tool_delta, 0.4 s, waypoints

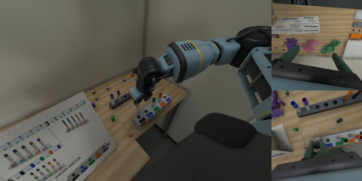R 10 380 338, -18 96 21, 76 0 65, 19. L -502 32 28, 0 100 0, -86 0 -51, 110. Base. Head -31 42. Camera 522, 0 67 74, 100 0 0

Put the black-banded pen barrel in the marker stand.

R478490509501499500481 L500500500 B500500500
